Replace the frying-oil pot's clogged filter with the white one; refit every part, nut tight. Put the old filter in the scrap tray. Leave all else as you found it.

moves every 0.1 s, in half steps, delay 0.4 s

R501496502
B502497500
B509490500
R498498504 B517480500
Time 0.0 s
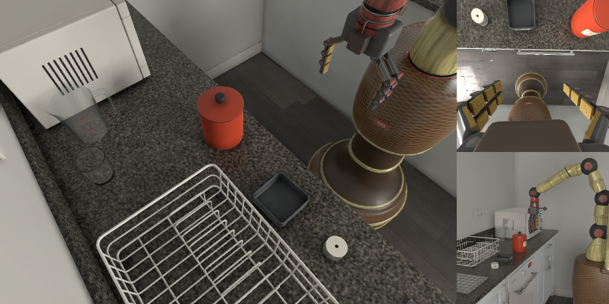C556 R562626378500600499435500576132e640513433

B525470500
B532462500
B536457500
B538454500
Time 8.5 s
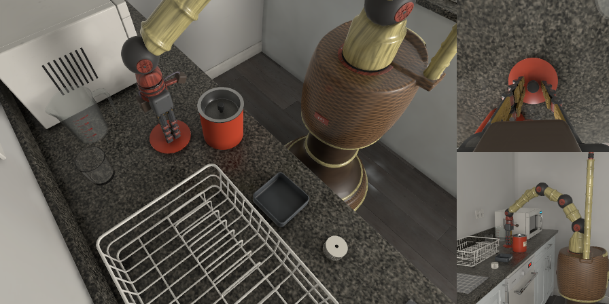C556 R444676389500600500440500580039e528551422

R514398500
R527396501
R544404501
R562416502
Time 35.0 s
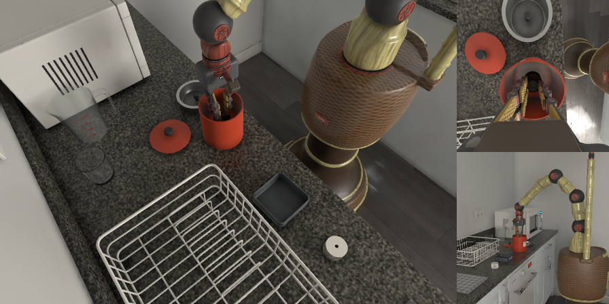C556 R486659391500600500581500559024e561527430

R500496500500390500500
R500496500499392498500
R500496500501392497500
R502496499500390500500
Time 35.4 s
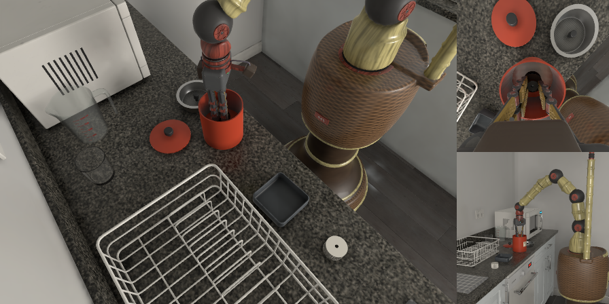C556 R486659391500600500513500599024e561527430

R502496499500390500500
R502496499499390498500
R503496501499390498500
R503496501499390498500
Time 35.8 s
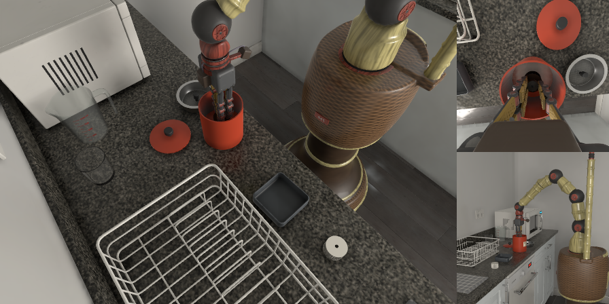C556 R485659391500600500438500578024e560527430

R503496501499390498500
R503496501499390498500
R503496501499390498500
R503496501501392497500
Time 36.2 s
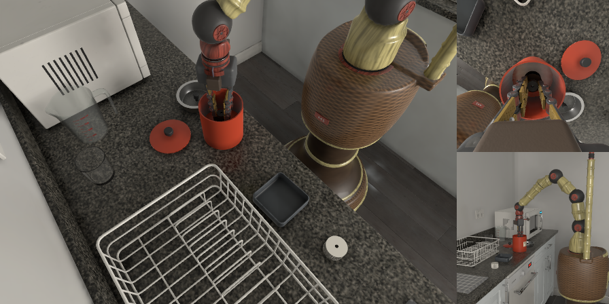C556 R485659391500600501400500509024e561527429

R503496501501394497500
R503496501501408497500
R504496502501428497512
R504496502501458497500
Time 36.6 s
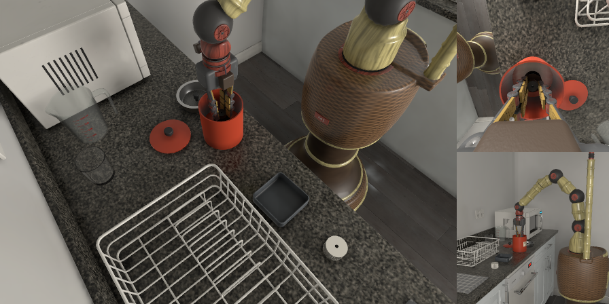C556 R485658391499600500425499434024e561527430

hold
hold
R501498502
hold
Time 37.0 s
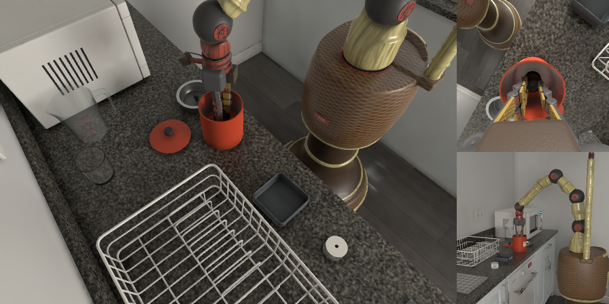C556 R485658391499600500476500403024e561527430

Re490496492
hold
hold
hold
